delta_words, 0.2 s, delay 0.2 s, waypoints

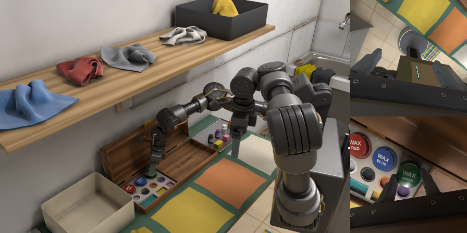R -111 1000 1188, -26 97 0, 2 0 100, 48. L 199 605 843, 0 100 0, 32 0 95, 110. Base. Camera 1060, 0 52 86, 100 0 0

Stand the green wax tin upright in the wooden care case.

R down 10 cw 1 close 6 L right 0 B500500500
